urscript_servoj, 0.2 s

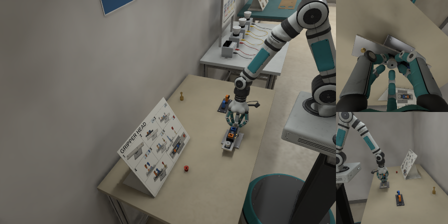R joints -12 18 136 25 27 -83, 407 121 94, -2 19 -98, 32 93 17, 34, tips 0 -25 147, 24 -8 146, 14 20 146, -15 20 146, -25 -8 147. Torso joints 758. Base. Camera 113 1067 1004, 49 -59 -64, -82 -57 -9
servoj([-0.2011, 0.3212, 2.3712, 0.4388, 0.4716, -1.4446])
rq_move(201)
set_thumb([0.000, -0.025, 0.147])
set_index([0.024, -0.008, 0.146])
set_middle([0.014, 0.020, 0.146])
set_ring([-0.015, 0.020, 0.146])
set_little([-0.025, -0.008, 0.147])
set_torso([0.758])
set_base([0.000, 0.000, 0.0000])

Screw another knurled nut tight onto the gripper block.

servoj([-0.2003, 0.3268, 2.3702, 0.4460, 0.4683, -1.6395])
rq_move(199)
set_middle([0.015, 0.020, 0.146])
set_little([-0.025, -0.007, 0.147])
